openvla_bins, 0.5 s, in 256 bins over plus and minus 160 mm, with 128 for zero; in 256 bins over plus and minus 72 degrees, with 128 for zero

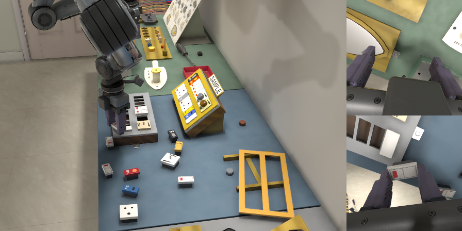R -179 30 1252, 0 84 54, 69 39 -61, 43. L -175 -379 1776, 6 75 66, 35 60 -71, 94. Base. Camera 789, 0 -84 -54

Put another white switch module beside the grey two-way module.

129 84 192 128 70 91 86 128 128 128 128 128 128 254 128 128 128
